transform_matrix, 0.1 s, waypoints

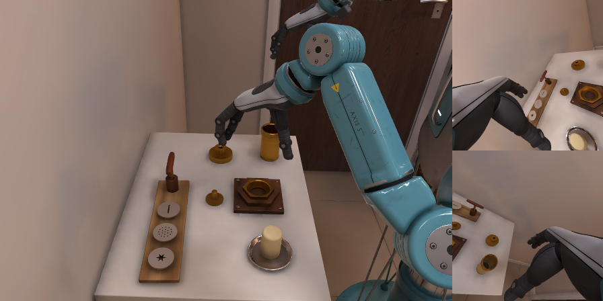R 469 -68 289, 0 0 -100, 100 0 0, 96, tips 15 -12 123, 21 106 124, 4 106 125. L 422 312 275, 0 0 -100, -100 0 0, 96, tips 15 12 123, 21 -106 124, 4 -106 125. Base. Camera 230 837 657, 35 -74 -58, -90 -44 1
right matrix: 0.000 1.000 -0.001 0.469 1.000 0.000 -0.001 -0.068 -0.001 -0.001 -1.000 0.289; gripper: 0.096; thumb: 0.015 -0.012 0.123; index: 0.021 0.106 0.124; middle: 0.004 0.106 0.125
left matrix: 0.000 -1.000 -0.001 0.422 -1.000 0.000 0.000 0.312 0.000 0.001 -1.000 0.275; gripper: 0.096; thumb: 0.015 0.012 0.123; index: 0.021 -0.106 0.124; middle: 0.004 -0.106 0.125
base: 0.000 0.000 0.000

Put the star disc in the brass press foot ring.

right matrix: 0.000 1.000 0.000 0.468 1.000 0.000 -0.001 -0.067 -0.001 0.000 -1.000 0.290
left matrix: 0.000 -1.000 0.000 0.421 -1.000 0.000 0.000 0.313 0.000 0.000 -1.000 0.275
base: 0.021 -0.049 0.000
